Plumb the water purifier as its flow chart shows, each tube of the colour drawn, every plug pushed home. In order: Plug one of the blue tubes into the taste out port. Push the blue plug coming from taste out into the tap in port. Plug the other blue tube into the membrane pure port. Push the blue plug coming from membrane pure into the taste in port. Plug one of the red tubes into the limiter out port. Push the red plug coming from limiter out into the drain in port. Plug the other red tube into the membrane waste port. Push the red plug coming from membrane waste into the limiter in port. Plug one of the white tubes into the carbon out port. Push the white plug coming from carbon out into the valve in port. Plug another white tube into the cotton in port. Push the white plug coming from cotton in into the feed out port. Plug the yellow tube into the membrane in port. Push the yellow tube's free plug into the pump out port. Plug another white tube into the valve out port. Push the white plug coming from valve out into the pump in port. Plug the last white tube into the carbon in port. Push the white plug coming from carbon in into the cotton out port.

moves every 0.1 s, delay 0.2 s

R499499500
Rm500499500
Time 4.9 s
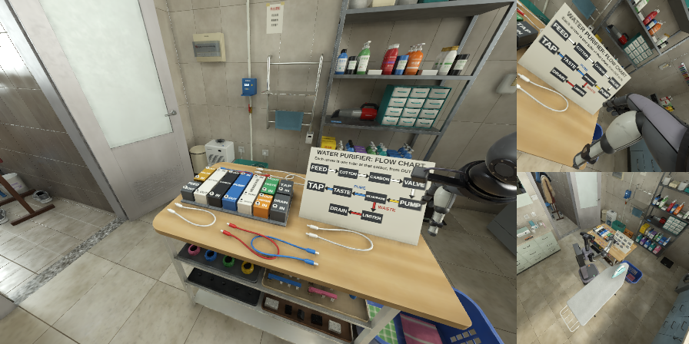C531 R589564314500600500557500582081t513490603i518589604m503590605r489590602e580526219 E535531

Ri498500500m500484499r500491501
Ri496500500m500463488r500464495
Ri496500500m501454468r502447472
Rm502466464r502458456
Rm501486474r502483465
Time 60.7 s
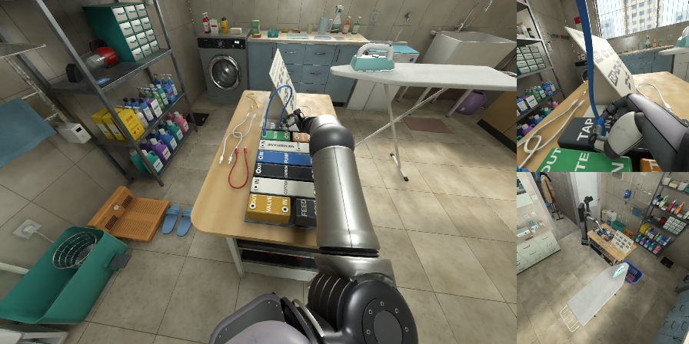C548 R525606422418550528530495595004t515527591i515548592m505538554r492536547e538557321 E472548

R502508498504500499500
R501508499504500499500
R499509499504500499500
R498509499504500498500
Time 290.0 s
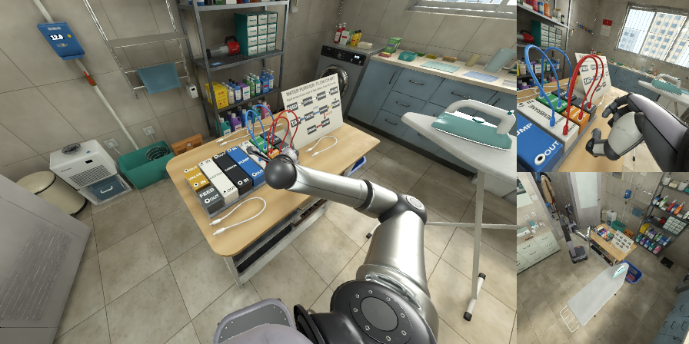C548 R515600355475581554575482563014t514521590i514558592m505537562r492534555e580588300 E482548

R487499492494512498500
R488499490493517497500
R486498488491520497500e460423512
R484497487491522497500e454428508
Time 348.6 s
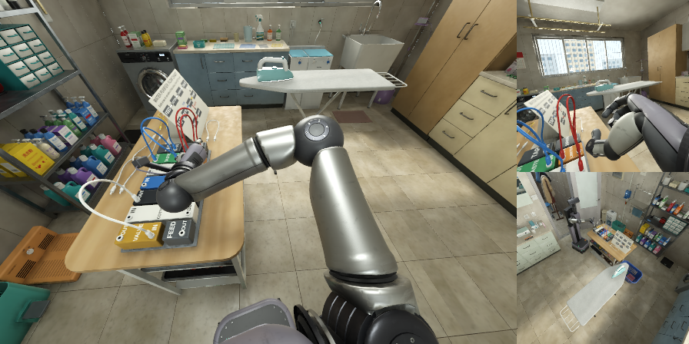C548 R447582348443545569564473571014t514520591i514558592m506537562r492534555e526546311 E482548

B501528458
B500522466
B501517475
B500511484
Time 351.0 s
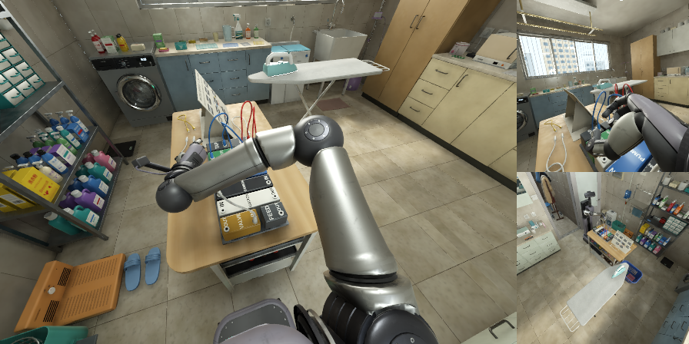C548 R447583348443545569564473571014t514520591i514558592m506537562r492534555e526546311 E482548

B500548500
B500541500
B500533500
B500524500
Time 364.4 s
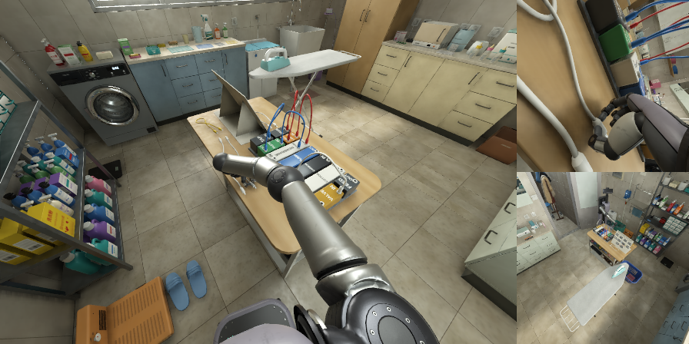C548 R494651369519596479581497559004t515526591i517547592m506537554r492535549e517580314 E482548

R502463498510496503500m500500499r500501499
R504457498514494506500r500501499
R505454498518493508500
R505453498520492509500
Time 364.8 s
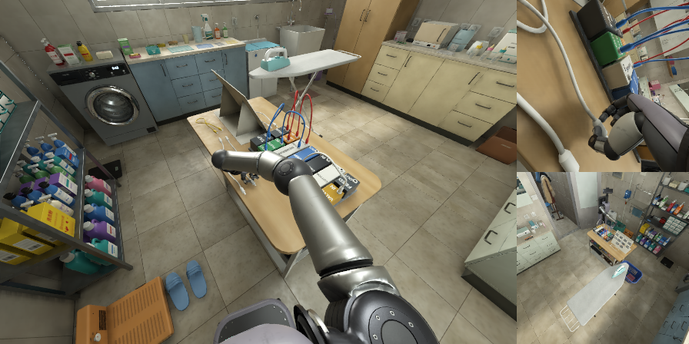C548 R494644368518597484580495560004t515525592i515547592m506538553r492536548e522574316 E482548

R505453497520492509500
R505453497520492509500
R505453498520492509500
R506453498520492509500
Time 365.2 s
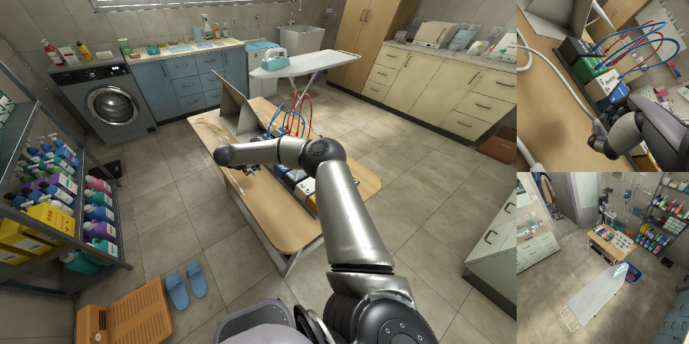C548 R495628369509599508575488566004t516525592i515546592m506538553r492536547e536560316 E482548

R506453499520492509500t501521487i504484488e536480488
R506453499520492510500e536485487
R506452499520492510500e536488486
R508450500520492510500
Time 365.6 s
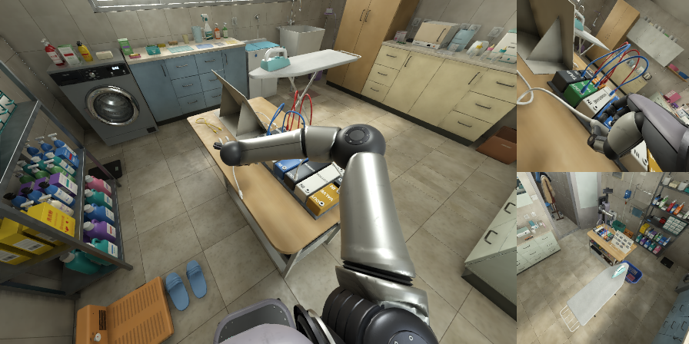C548 R497612370496595532570480569004t516525592i516546592m506538553r492536547e549551313 E482548

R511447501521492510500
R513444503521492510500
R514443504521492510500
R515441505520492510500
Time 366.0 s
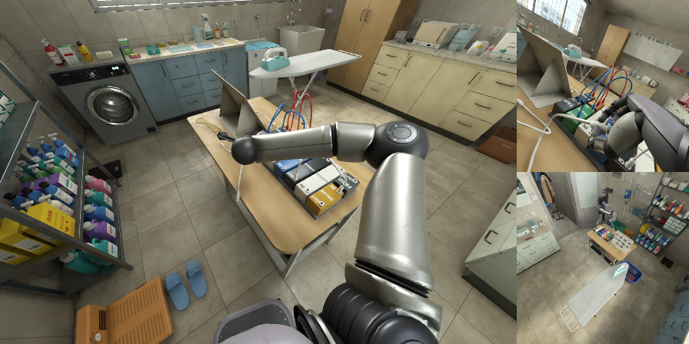C548 R499595371481583552566472570004t516525592i515546592m506538553r492536547e561546307 E482548

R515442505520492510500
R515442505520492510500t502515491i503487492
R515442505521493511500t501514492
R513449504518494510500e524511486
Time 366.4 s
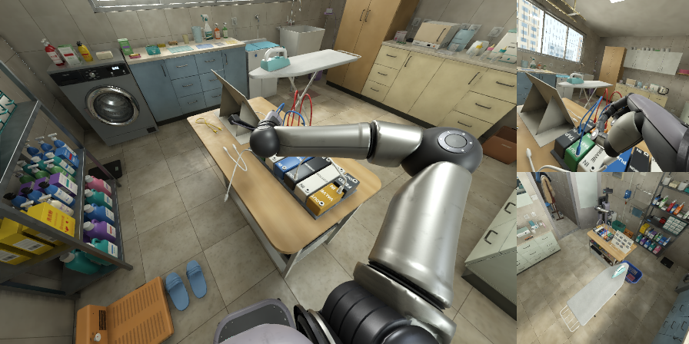C548 R504575373466566567563463568000t516533588i517541589m506538553r492536547e573545300 E482548

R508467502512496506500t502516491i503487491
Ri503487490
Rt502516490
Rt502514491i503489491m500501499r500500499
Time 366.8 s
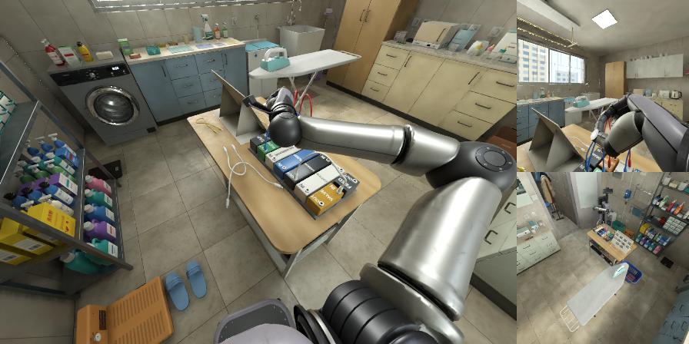C548 R508557375454546576563456564000t516533589i517540590m506538553r492536547e581548295 E482548

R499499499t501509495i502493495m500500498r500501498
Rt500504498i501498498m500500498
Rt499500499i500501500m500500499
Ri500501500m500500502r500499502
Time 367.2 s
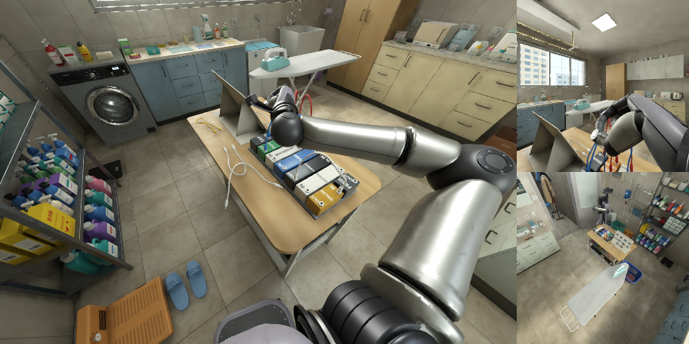C548 R508556375454545577563455564000t516533590i516540590m506538552r492537546e582549295 E482548

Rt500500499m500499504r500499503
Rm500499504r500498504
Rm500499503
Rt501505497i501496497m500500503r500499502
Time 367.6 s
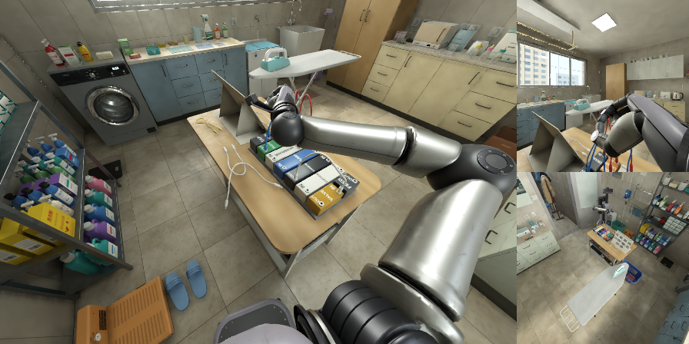C548 R508556375454545577563455564000t515532590i517542591m506538553r492536547e582549295 E482548

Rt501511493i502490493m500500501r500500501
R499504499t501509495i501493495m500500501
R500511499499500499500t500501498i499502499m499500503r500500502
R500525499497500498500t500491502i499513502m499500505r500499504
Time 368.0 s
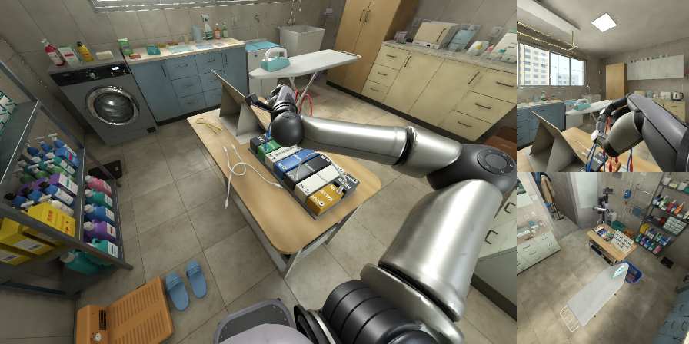C548 R508556375454545577563455564000t515533589i517541589m506537557r492535550e582549295 E482548

R501540499495500496500t500488502i498516503r500499504
R501553498494500495500i498513502m500500503r500499503
R502560498493500494500t500496500i499505500r500500502
R502557497491500493500t500499500
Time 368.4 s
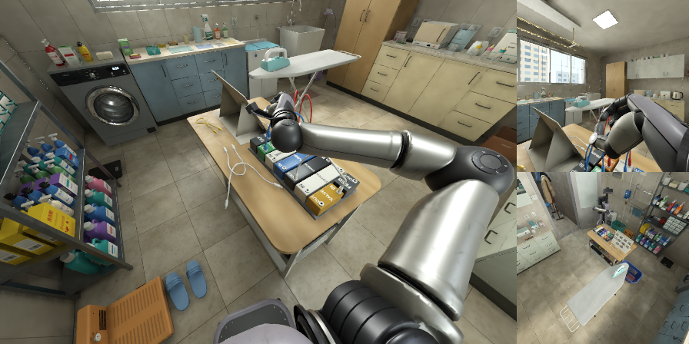C548 R509563375455548575562456565006t515526590i515552591m505537561r492534554e582550295 E482548

R503548497489501492500
R503535497487501490500
R503522498485501487500t500501500i500499500
R503511498484500486500
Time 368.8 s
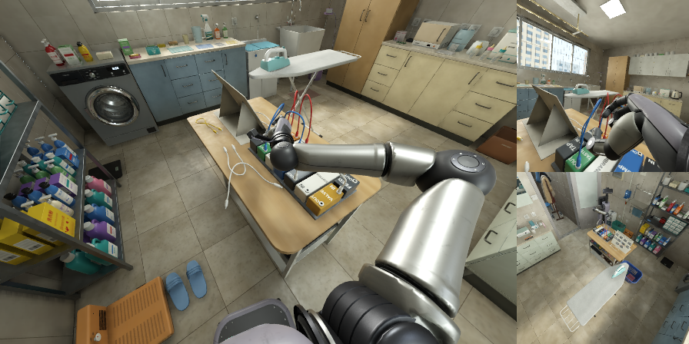C548 R510583374459558570559458569012t514522590i514557591m505537562r492534556e581554297 E482548

R502507498483500485500i500499500e493490502
R502505497483500484500
R502505498483501483500
R502505497483501483500
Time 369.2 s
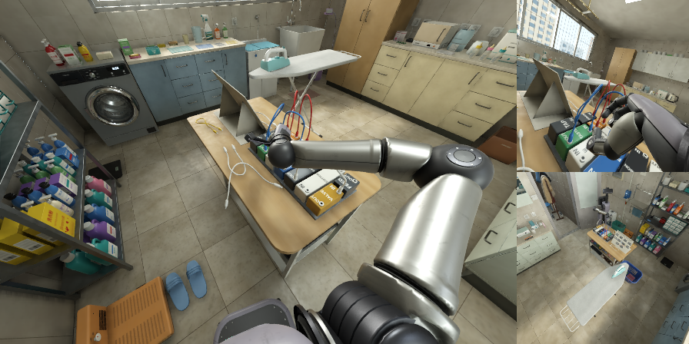C548 R511590373470576558553462576011t514523590i515556591m505537562r492534556e579551298 E482548

R502505497483501483500
R502506497484500483500
R502506498484500483500
R502506498485500482500
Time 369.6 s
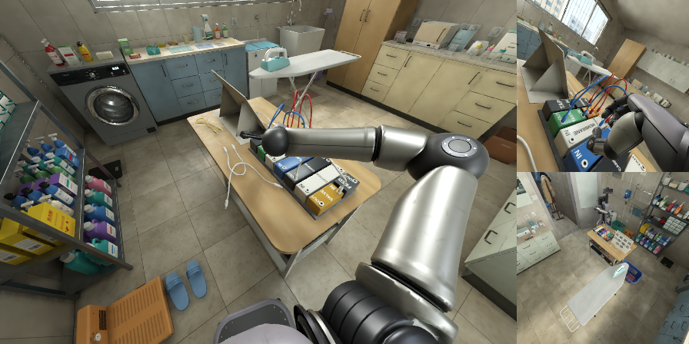C548 R513593372487590541547469583011t514523590i515556591m505537562r492534556e574546300 E482548

R502506498485501482500
R501507498486501481500
R502507498486501481500
R502508498486500481500
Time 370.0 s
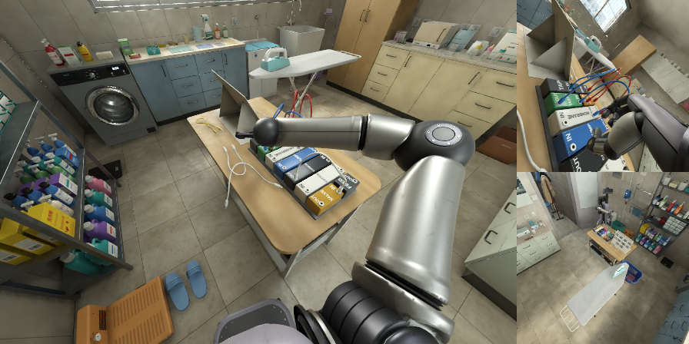C548 R515595371507597524541475588011t514523590i515556591m505537562r492534556e567542303 E482548

R502508498487500481500
R502513497488500482500
R502522497490501484500
R502535497493501488500
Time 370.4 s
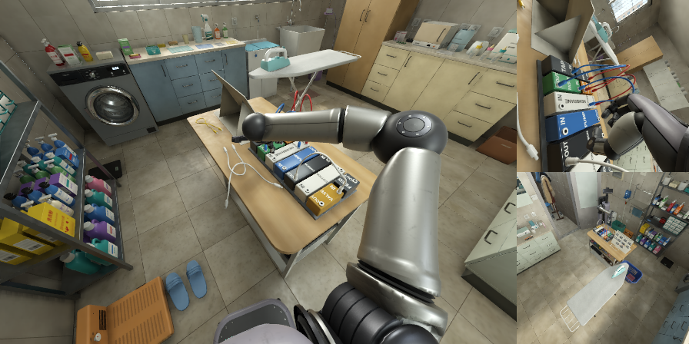C548 R516598370528596508537482591011t514523590i515556591m505537562r492534556e558541306 E482548

R503549497495500491500e486522514
R504559496497500494500
R504565496498500496500
R504565496499500497500
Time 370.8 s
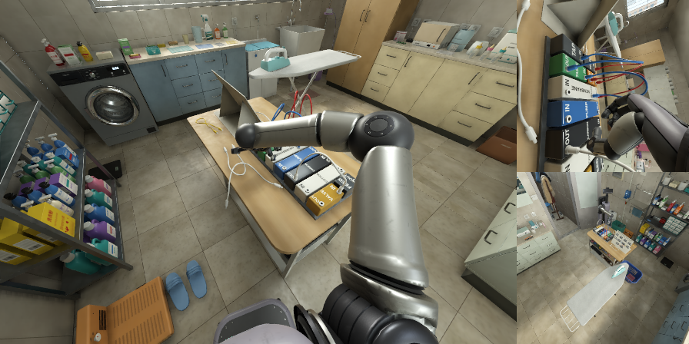C548 R518609369544590498535485593011t514523590i515556591m505537562r492534556e550544310 E482548

R504563496499500498500
R503555496499500498500
R502542497
R501526498
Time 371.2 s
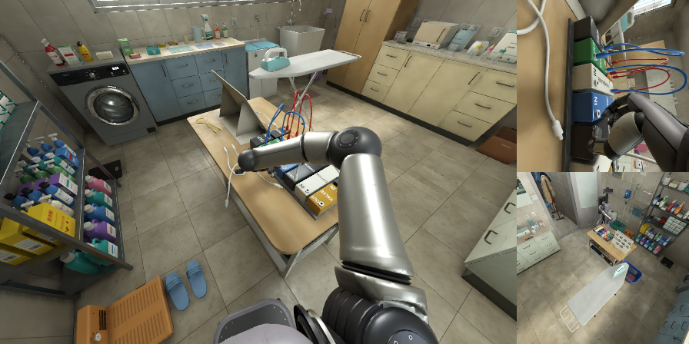C548 R520631368548588496534486593011t514523590i515556591m505537562r492534556e546555314 E482548

R500512498
R500504498
hold
hold
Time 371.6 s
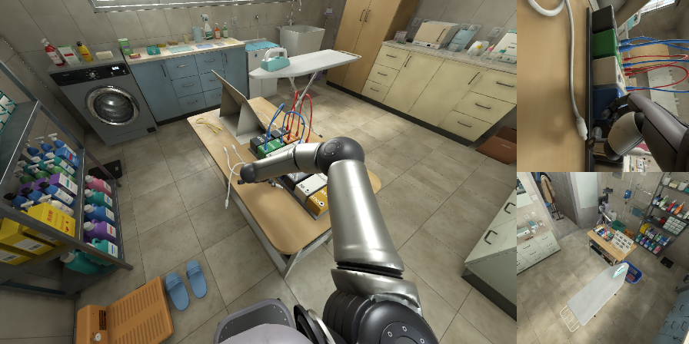C548 R521643367549587495534486593011t514523590i515556591m505537562r492534556e543561316 E482548

hold
hold
R499498499
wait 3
R500505499
R500512500
R500519500
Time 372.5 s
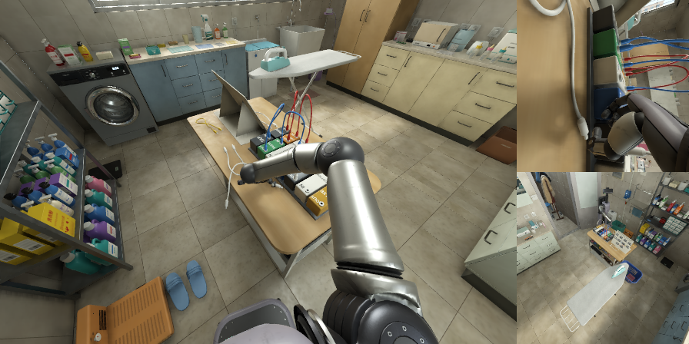C548 R521643367549587496534486593011t514523590i515556591m505537562r492534556e543561316 E482548

R500520501
R501516500
R501511500
R500506500
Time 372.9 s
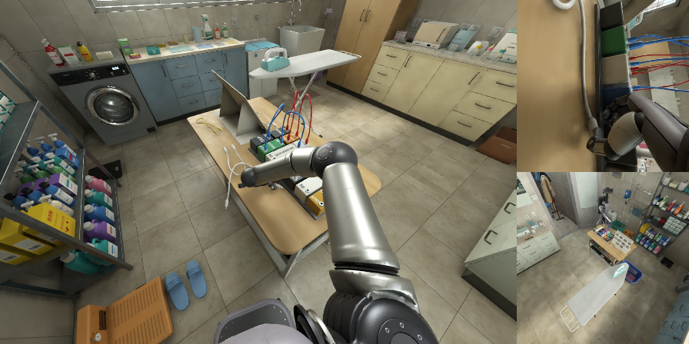C548 R521649368549587495534486593011t514523590i515556591m505537562r492534556e541564316 E482548

hold
hold
R500500499t500503500i500496500
Rt500504500
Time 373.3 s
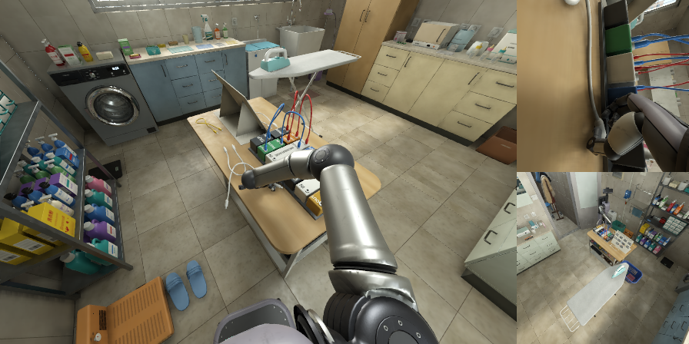C548 R521651368549587496534486593011t514523590i514556591m505537562r492534556e541566317 E482548

Rt500504500i500496500
Ri501495500
Rt500502500
Rt500502500i501495500
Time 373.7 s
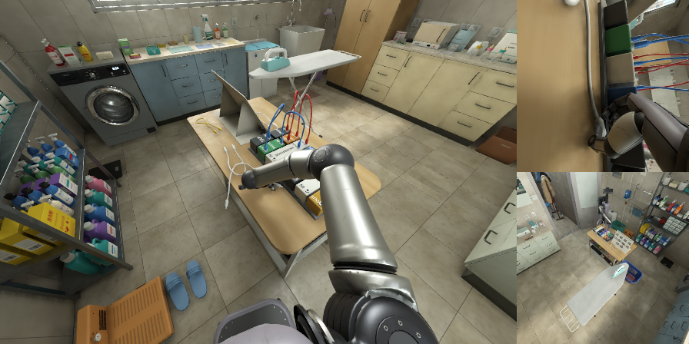C548 R521651368549587496534486593006t515527590i515553591m505537562r492534556e541566317 E482548

Rt500499499i500499499
Rt500501498i500497498m500500498r500500498
Rt501504497i501496497m500500497
Rt501505498r500500497
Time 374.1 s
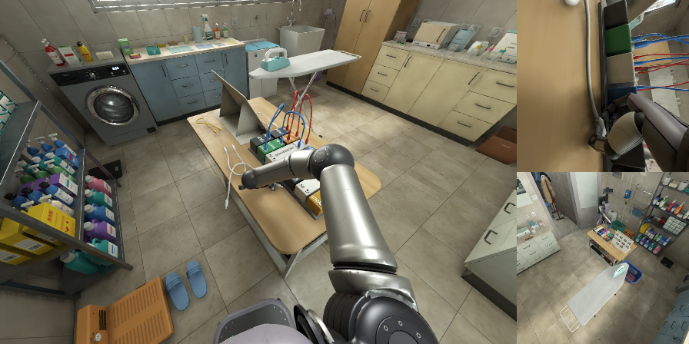C548 R521651368549587496534486593004t514526590i515550591m505537562r492534556e541566317 E482548

Rt501506498i501495499m500500497
Rr500500498
Rt500506498m500500497r500500498
Rr500500498
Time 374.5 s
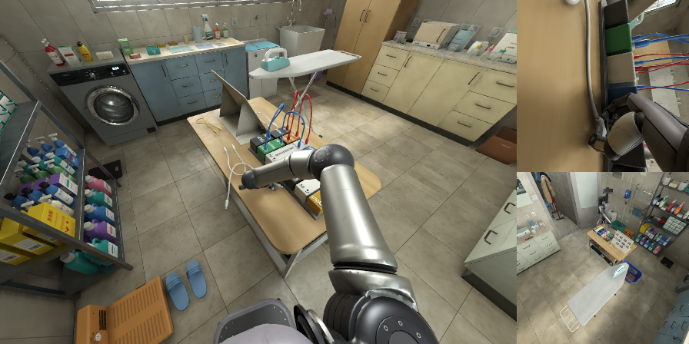C548 R521651368549587496534486593004t515527590i516549591m505537558r492534552e541566317 E482548

Rm500500497r500500498
hold
Rt501506497i500494497m500500498r500501498
Rt501508496i501493496m500501498
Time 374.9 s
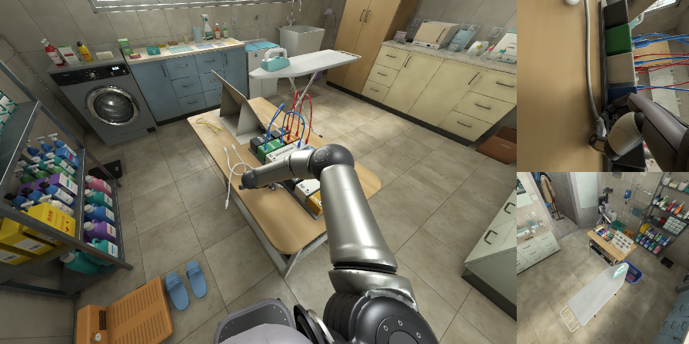C548 R521651368549587496534486593004t514527590i516549591m505537555r492534550e541566317 E482548

R499497499t502514493i502488493m500501499
R498493498t502517491i503485491r500501499
R496485497i502485490
R495478495500501500500t503518490i501484489r500501499e506489498
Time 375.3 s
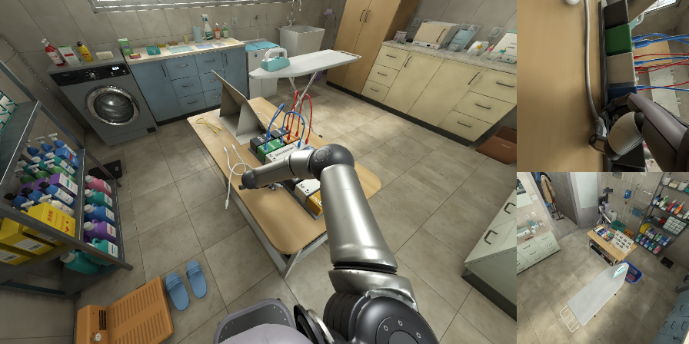C548 R521651368549587495534486593003t515527590i518549591m505538553r492535548e541566317 E482548

R492471492501505500500
R490466489501510500500i504484490m500500499
R487463486502515499500
R486463485502517499500
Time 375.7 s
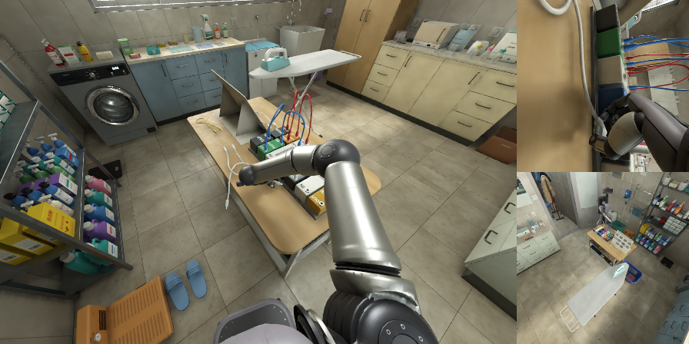C548 R519644366548587494537486592004t515527591i515549591m505538553r492536547e542563316 E482548

R487469486502516499500
R491477489501512499500
R495487493
hold
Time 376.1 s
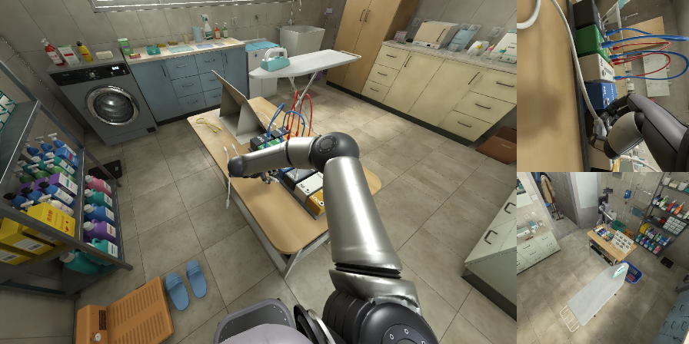C548 R515632362547587488553483583004t515527591i515549591m505538552r492536547e539558316 E482548

hold
hold
hold
R499499499
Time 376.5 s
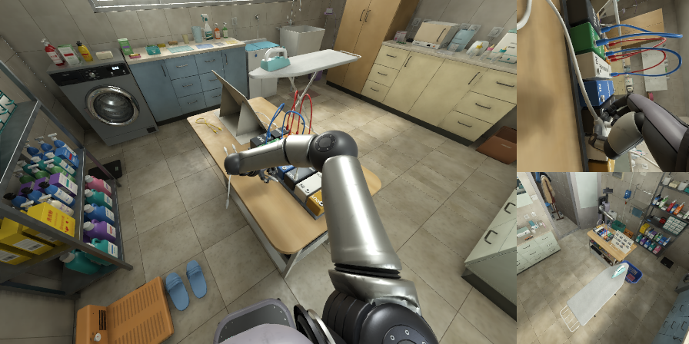C548 R514630360547587486556483581004t515527591i515549591m505538552r492536547e538556315 E482548

hold
hold
hold
hold
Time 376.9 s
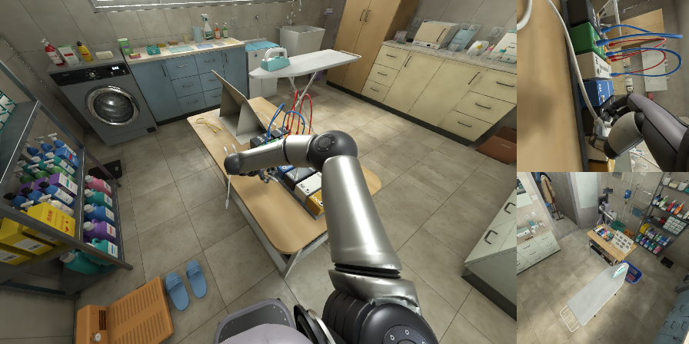C548 R514630360547587486556483581004t515527591i515549591m505538552r492536547e538557315 E482548

R500495499
R501491499
R501481499502499502500
R501473499503498504500
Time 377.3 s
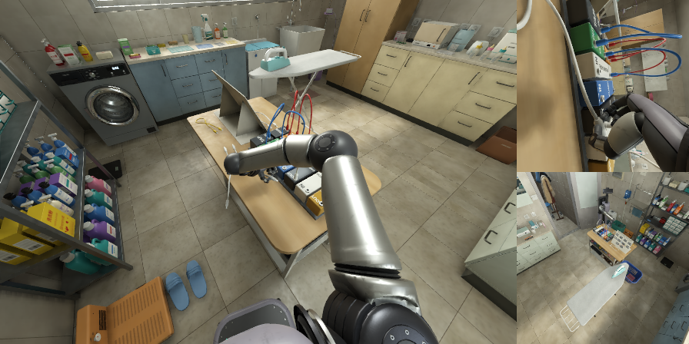C548 R514630360547587486556483581004t515527591i515549591m505538552r492536547e538556315 E482548

R500463499507496508500
R501458499509494511500
R501455499512493514500
R502455498513492515500e542479483
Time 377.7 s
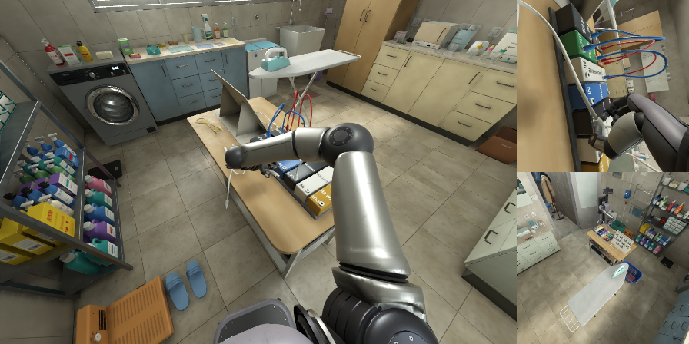C548 R514621361542590491554482582004t515527591i515549591m505538552r492536547e542551314 E482548

R502454499514492516500e543484481
R502454499514492516500
R502454499514492516500
R502455499514492516500
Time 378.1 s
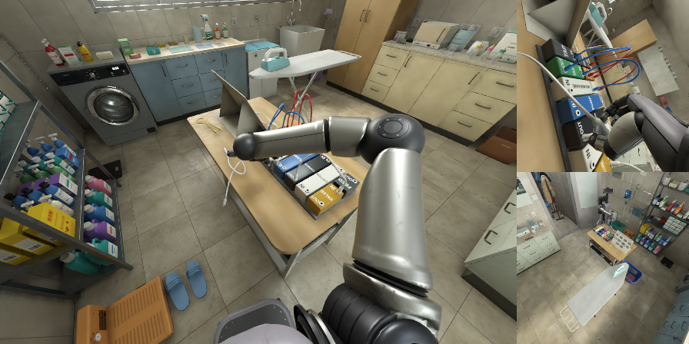C548 R515606361526596509550479584004t516527591i515549592m505538552r492536547e555544308 E482548

R502455499515491516500
R502455499515491516500
R502456500515491516500
R502457501514492516500
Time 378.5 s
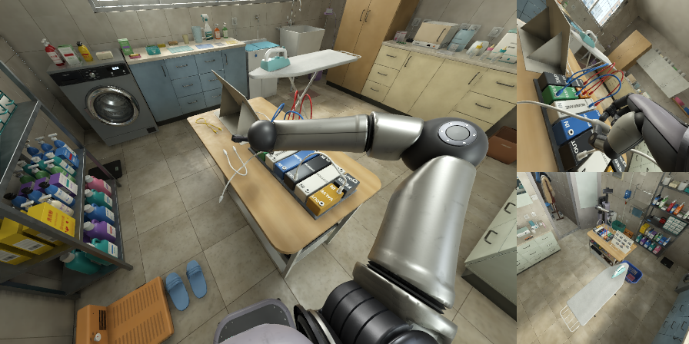C548 R515590362505596527546474585003t516527591i515549592m505538552r492536547e569541300 E482548

R502459503514492516500
R502461504514492516500
R503463505514492516500
R503464505514492517500
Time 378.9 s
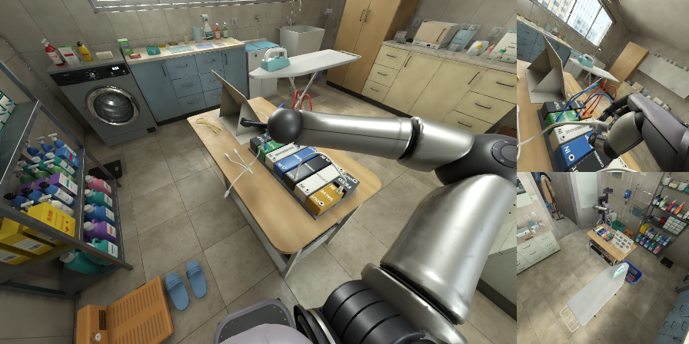C548 R515576363484589542543468584003t516528591i515549592m505538552r492536547e580543293 E482548

R502464506514492517500
R502464506514492517500t500516490i503486491
R502464507514492516500t500513492i503488493
R502464507515492517500
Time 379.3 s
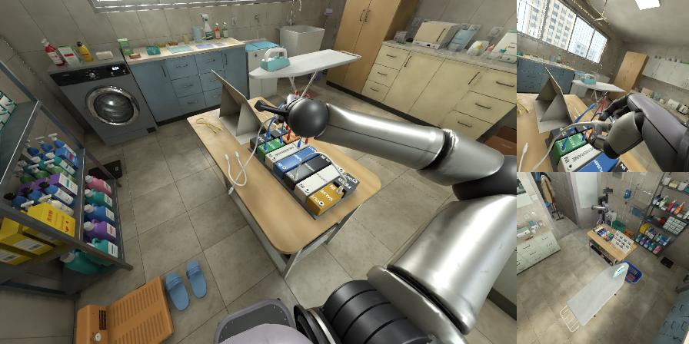C548 R515563366462576553542463583003t516528591i515549592m505538552r492536547e588548288 E482548

R503464507515493517500
R502465507514493517500
R502467506513493516500
R501469506513493515500
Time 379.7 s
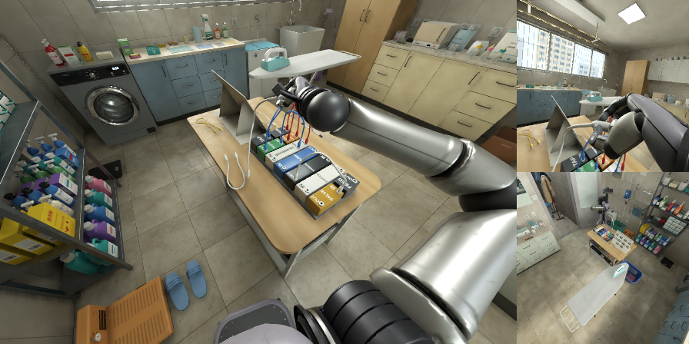C548 R516550369444557560542457580003t515528591i515549592m505538552r492536547e592553285 E482548

R501475505511494512500
R500482504508496509500
R500490502504498505500t501509496i502491495
Rt499496503i499503503m500500503r500499501
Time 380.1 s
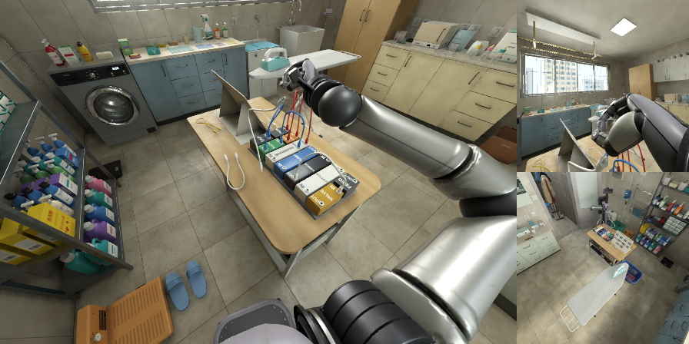C548 R516540371431538562544453577000t515534587i516543589m505538552r492536547e594556284 E482548

R499498499t500500503i500500503m500499510r500498508
Rt500502503r500498508
Rt500504501i500498500
Rt500501499
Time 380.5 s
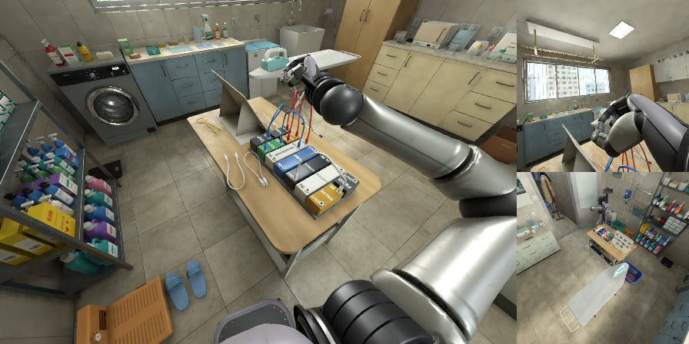C548 R516538371430534562544453576000t515533590i516544592m505536559r492534552e594557283 E482548

R499505500t500498499i500500499
R498514500499501499500t500493500i499507499
R497530500498502498500t500489502i499513500
R496545500497503497500t499489500i498513500
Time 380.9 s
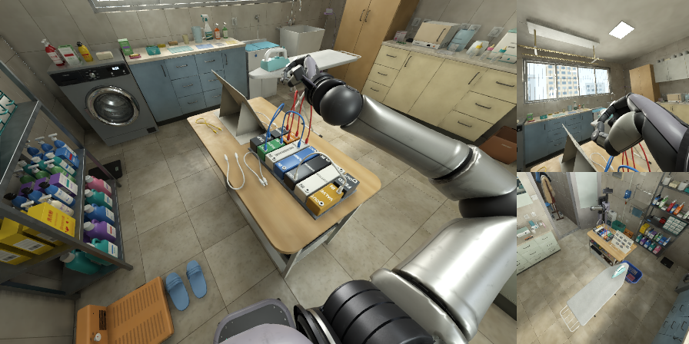C548 R516539371430534562544453576000t514533590i516544592m505537562r492534555e594557283 E482548

R496557501496503496500t500493500i499508500
R495563501495503496500t500497499
R496564502494504495500
R497561503494505495500
